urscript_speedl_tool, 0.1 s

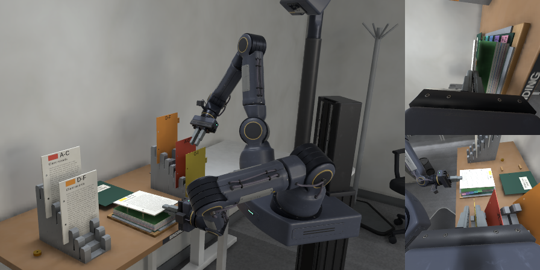R -14 487 1626, -40 70 -59, -82 1 57, 14. L -109 670 1362, -82 5 56, 4 100 -3, 3. Base. Camera 746, 1 27 96, 100 -4 0

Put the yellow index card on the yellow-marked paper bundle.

speedl(in_tool([-0.166, -0.010, -0.163, 0.00, 0.00, 0.00]), a=5) # right
rq_move(222) # right
speedl(in_tool([0.002, 0.012, 0.001, 0.00, 0.00, 0.00]), a=5) # left
rq_move(255) # left
set_base([0.000, 0.000, 0.00])
